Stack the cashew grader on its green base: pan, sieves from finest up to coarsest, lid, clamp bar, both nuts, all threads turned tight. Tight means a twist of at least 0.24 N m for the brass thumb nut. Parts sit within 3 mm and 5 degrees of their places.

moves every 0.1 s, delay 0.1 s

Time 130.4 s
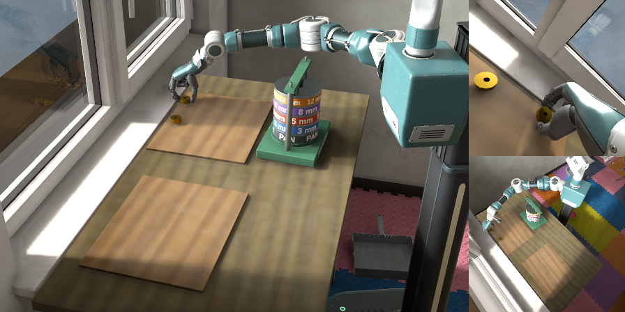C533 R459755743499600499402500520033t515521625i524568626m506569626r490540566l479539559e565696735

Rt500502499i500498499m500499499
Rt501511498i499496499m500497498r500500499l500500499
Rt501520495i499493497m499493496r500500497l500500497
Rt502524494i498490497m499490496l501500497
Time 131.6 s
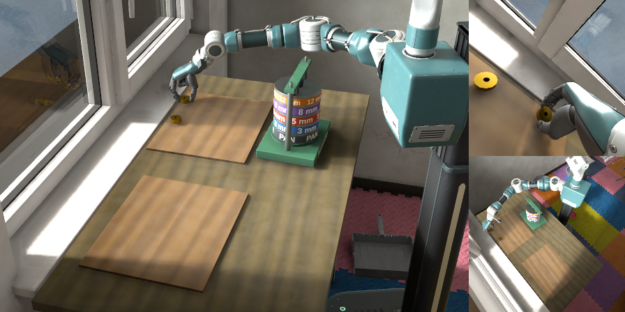C533 R459755743499600499402500520027t515524624i524565626m506566625r490541559l479540553e565696736

hold
R501499498r500501499l500501499
R501495498e499494500
R501489499e499487500
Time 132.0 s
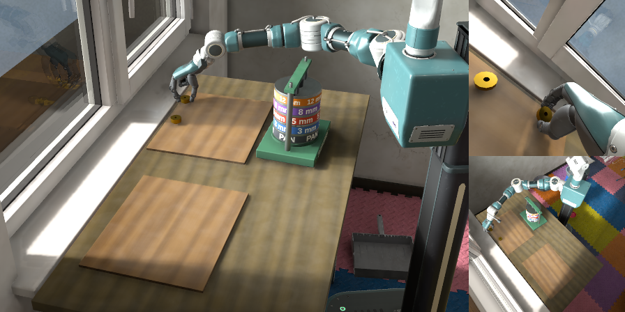C533 R459755743499600499402500520027t515524624i524565626m506566625r490541557l478541551e565696736

R501481500r500501499e499481500
R501475499e499478500
R501471499e500476500
R501473499e499476500
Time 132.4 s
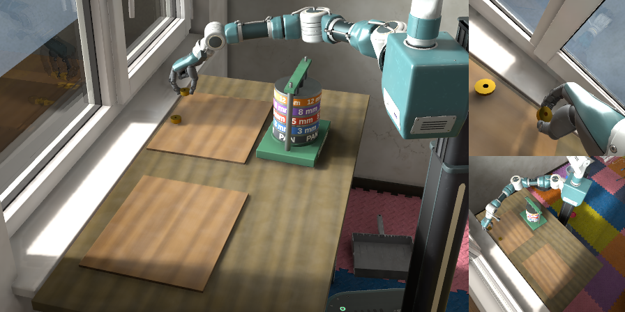C533 R459746743499600499402499520027t515524624i524565626m506566625r490542556l478541551e565689736

R501476499e499477500
R501480499e499479499
R501478499e499479500
R501480499e499481499
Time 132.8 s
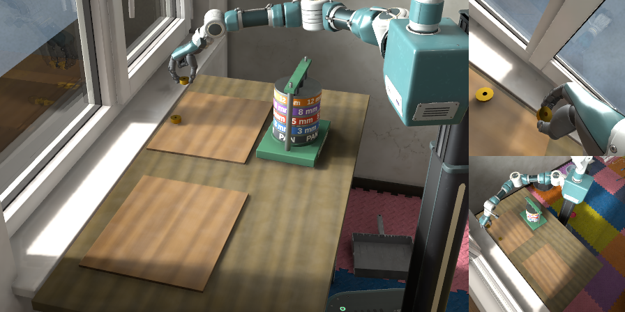C533 R459737743499600499402500520027t515524624i524565626m506566625r490542556l478541551e565679736

R501478499e499479500
R502481499e499480499
R501481499e499480499
R501487499e499483499
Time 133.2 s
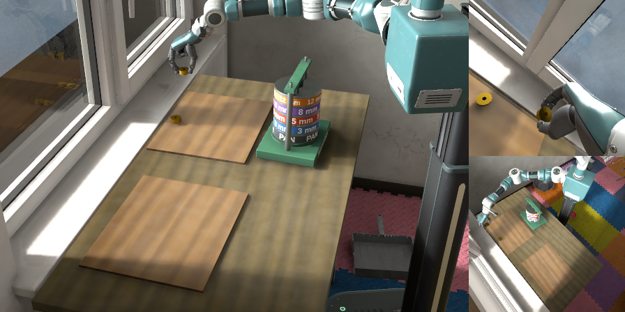C533 R459728743499600499402500520027t515524624i524565626m506566625r490542556l478541551e565670736

R501493499e499490499
hold
hold
hold
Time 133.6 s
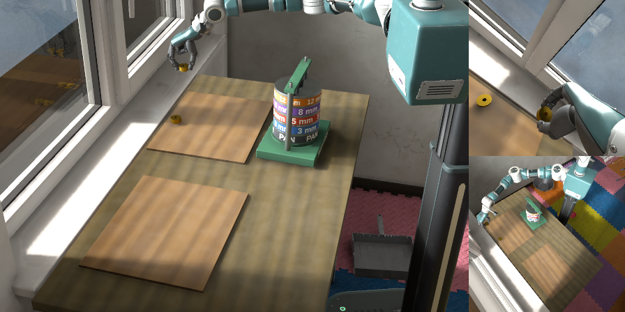C533 R459726743499600499402500520027t515524624i524565626m506566625r490542556l478541551e565665736

hold
B500501500
B498505499
B494514499
B490525499
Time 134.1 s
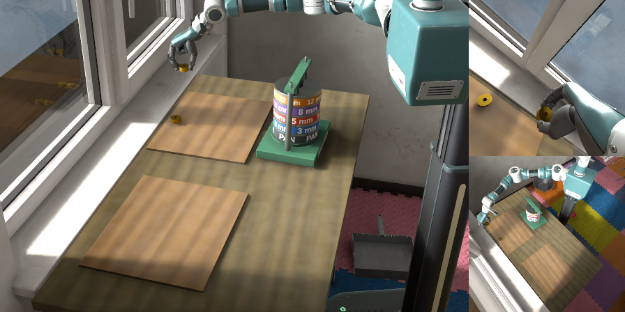C533 R459726742499600499402500520027t515524624i524565626m506566625r490542556l478541551e565666735

B485536499
B482546499
B479553499
R501499498 B477558498
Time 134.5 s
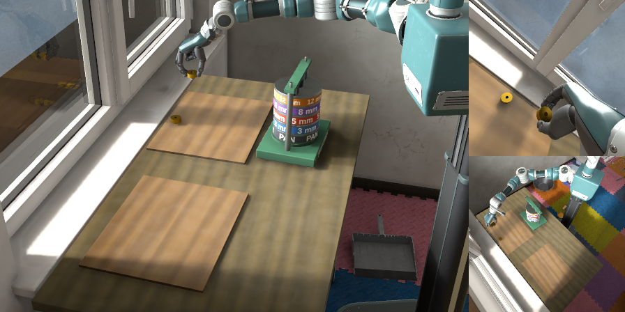C533 R468726728499600499402500520027t515524624i524565626m506566625r490542556l478541551e573665723

B475562498
Rm500490497 B474564498
B474564498
B475562498
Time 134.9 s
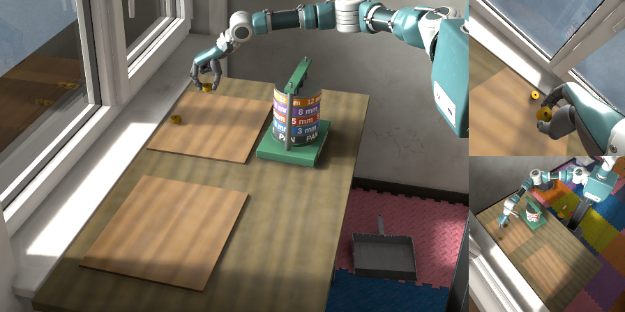C533 R481726703499600499402499521027t515524624i524565626m507566625r490542556l478541551e585666698

B477558498
B479552498
B482544499
B486536499
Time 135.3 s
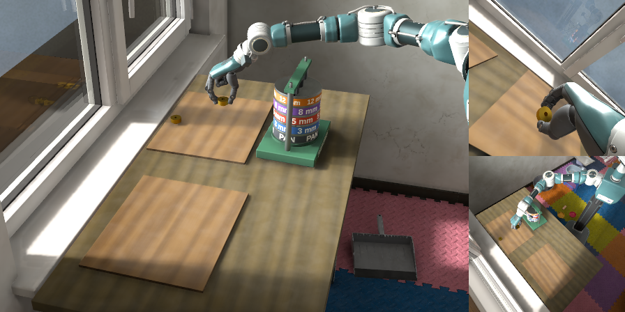C533 R493726682499600499402499521027t515524624i524565626m507566625r490542556l478541551e598666675

B490526499
B494515499
hold
hold
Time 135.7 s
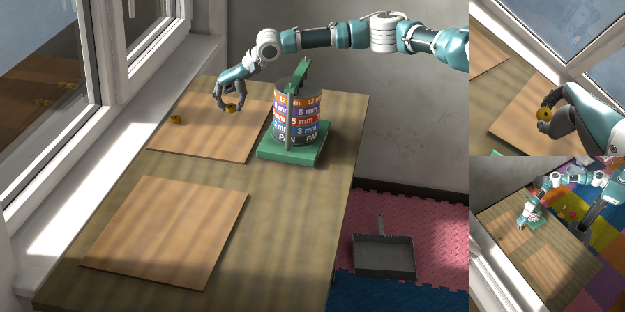C533 R498725672499600499402499521027t515524624i524565626m507566625r490542556l478541551e604666664

hold
hold
hold
hold
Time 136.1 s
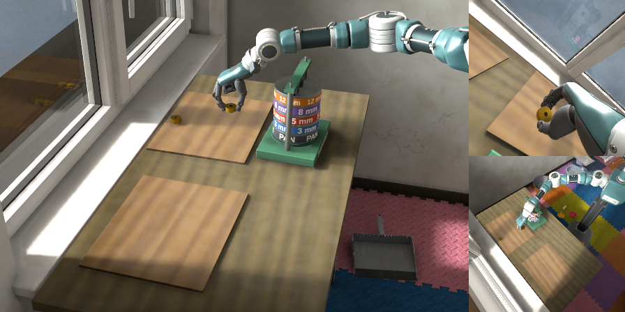C533 R498726673499600499402500521027t515524624i524565626m507566625r490542556l478541551e604666664

hold
R505494497500498500500
R510487495500496500500
R519476492500492500500
R526467490500489500500
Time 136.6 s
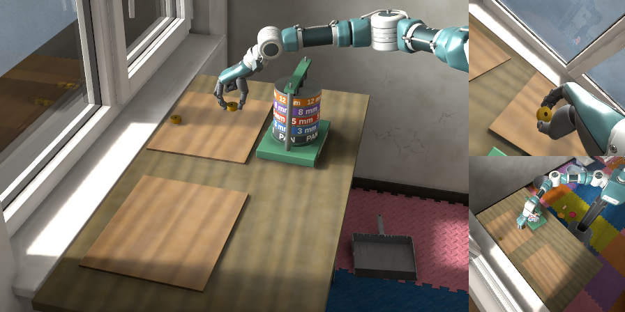C533 R500723672499600499402499519027t515524624i524565626m507566625r490542556l478541551e606664665

R531460487500487500500
R532458486500486500500
R534458485500485500500
R535458485500485500500
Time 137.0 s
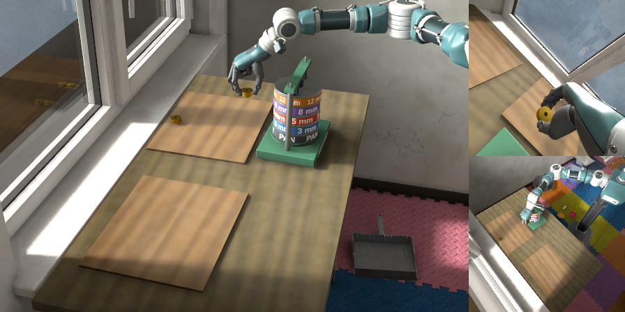C533 R511709668499600500400499502027t515524624i524565626m507566625r490542556l478541551e618658672

R537460484500485499500
R539463483500485499500
R541470483499485499500
R541477485499487500500
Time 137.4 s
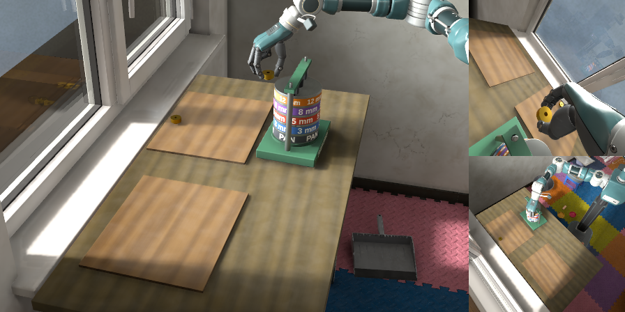C533 R526692662500600501402500480027t515524624i524565626m507566625r490542556l478541551e631651675

R532485488499490500500
R522492491500494499500
R510497495500497499500
R504499498
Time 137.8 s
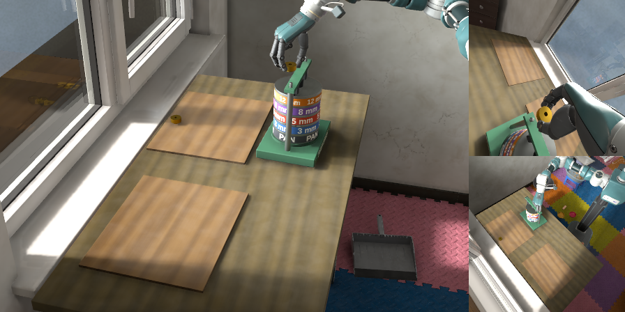C533 R539686657500600500406500466027t515524624i524565626m507566625r490542556l478541551e642647676

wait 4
R501500499
hold
R501501499
hold
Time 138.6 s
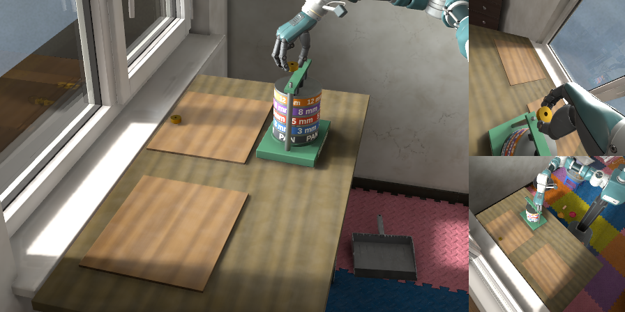C533 R540686657500600500406500466027t515524624i524565626m507566625r490542556l478541551e643647676

R501500499
hold
R501505499
R502515499
R502520499
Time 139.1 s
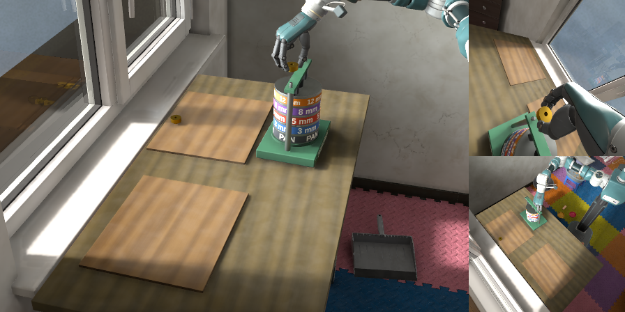C533 R540686657500600500406500466027t515524624i524565626m507566625r490542556l478541551e642647676

R502517500
R501512499
R501508499
R501506499
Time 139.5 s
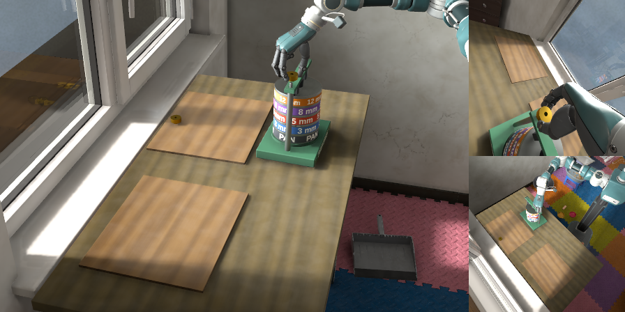C533 R540693657500600500406500466027t515524624i524565626m507566625r490542556l478541551e643646676

R501506499
R501505499
hold
hold
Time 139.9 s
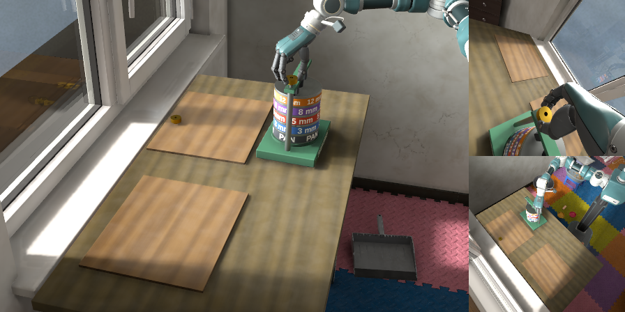C533 R540696657500600500406500466027t515524624i524565626m507566625r490542556l478541551e643646676

hold
R501503499t504526492i498486495m499487495
R501506499500502500500t504527492
R501505499500513500500
R501502499500526500500t503527491
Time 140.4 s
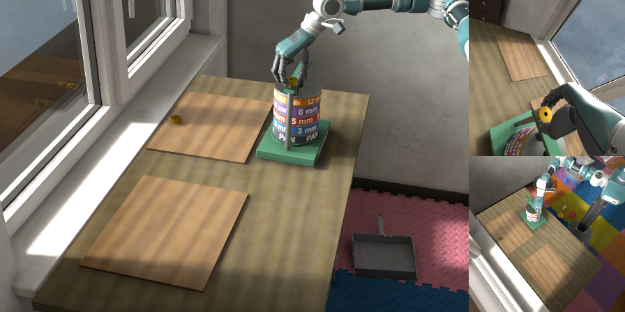C533 R540697657500600500406500467027t516523625i524564625m506566625r490542556l478541551e643646676

R501502499500536500500t503528491
R501502499500540500500
R501502499500544500500
R501502499500549500500
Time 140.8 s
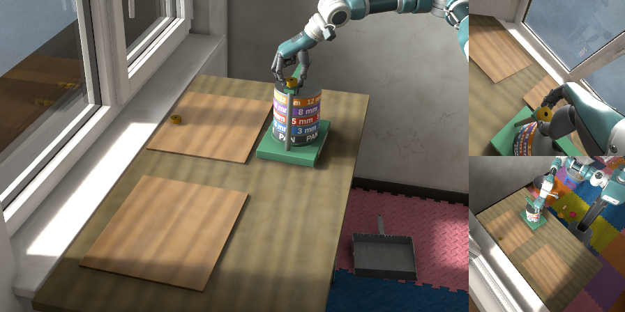C533 R540697658500600500401500511026t515524624i524564625m506566625r490542556l478541551e644645676

R501502500500553500500
R501502500501555500500
R501501500501556499500
R501501500500556499500e447518488
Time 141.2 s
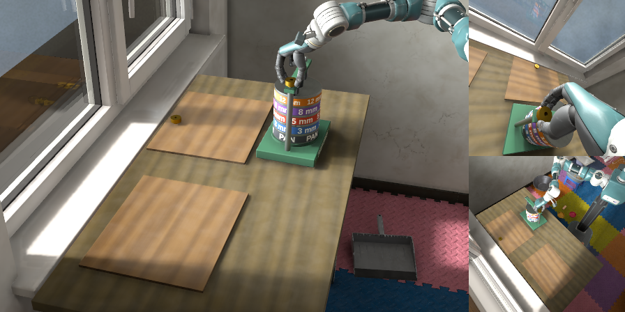C533 R539697658499600499433500574026t515524624i524564625m506566625r490542556l478541551e633651675

R502501499500551499500
R502501499501537499500
R502502498501525499500e476503491
R502501498500520499500e482489494
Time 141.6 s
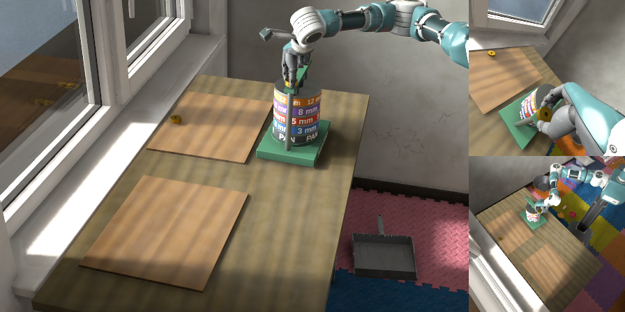C533 R540697659499600499495500600026t515524624i524564625m506566625r490542556l478541551e615657671

R501501498500519499500e484479495
R501501499500519500500
R502501499500523500500
R502501499500531500500e480468488
